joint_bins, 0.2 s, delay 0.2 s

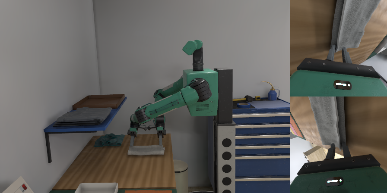R joints 60 44 -110 124 46 -31 93, 338 -33 38, 0 65 -76, -1 -76 -65, 24. L joints 68 -6 -102 67 -123 103 76, 559 -40 39, 14 53 -83, 0 84 54, 24. Torso joints 685. Base. Camera 307 1869 753, 7 -98 -18, -100 -6 -5

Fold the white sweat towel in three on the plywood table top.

145 135 124 141 142 121 121 56 145 127 122 139 150 125 139 56 128 128 128 128
